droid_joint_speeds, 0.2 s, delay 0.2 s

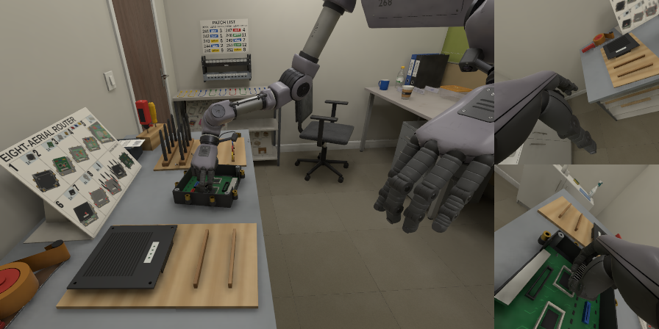R joints 12 15 71 52 -60 -68, 512 -306 900, 11 2 -99, 64 76 9, 23, tips 14 31 122, 22 58 122, 5 78 126, -12 43 56, -28 40 51. L joints 9 12 127 20 -98 -3, 470 280 1173, 0 0 -100, -97 26 0, 96, tips 15 12 123, 26 -106 124, 5 -106 125, -16 -106 122, -40 -102 103. Torso joints 678. Base. Camera 796 379 1366, -47 -74 -47, -83 55 -3

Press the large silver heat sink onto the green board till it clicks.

[-0.03, 0.01, 0.10, -0.02, -0.04, 0.07, 0.92, 0.000, 0.000, 0.000, 0.000, 0.000, 0.000, 0.000, 0.000, 0.000, 0.000, 0.000, 0.000, 0.000, 0.000, 0.000, 0.00, 0.00, 0.00, 0.00, 0.00, 0.00, 0.00, 0.000, 0.000, 0.000, 0.000, 0.000, 0.000, 0.000, 0.000, 0.000, 0.000, 0.000, 0.000, 0.000, 0.000, 0.000, 0.000, 0.000, 0.000, 0.00]
